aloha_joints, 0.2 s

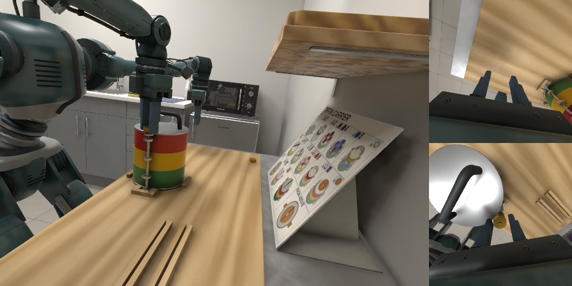R joints 118 28 -108 106 -67 80 20, 412 -82 1003, 0 0 -100, 79 -62 0, 34. L joints 94 63 -87 107 93 -96 -126, 435 302 963, 0 0 -100, 17 -99 0, 41. Torso joints 352. Base. Camera 650 -600 1127, -14 96 -26, 98 18 11
[1.643, 1.100, -1.519, 1.875, 1.632, -1.673, -2.192, 0.37, 2.066, 0.486, -1.889, 1.847, -1.168, 1.397, 0.349, 0.31, 0.352, 0.000, 0.000, 0.000]

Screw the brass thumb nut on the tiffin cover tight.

[1.643, 1.100, -1.519, 1.875, 1.631, -1.673, -2.192, 0.37, 2.025, 0.496, -1.842, 1.845, -1.192, 1.433, -0.119, 0.31, 0.352, 0.000, 0.000, 0.000]
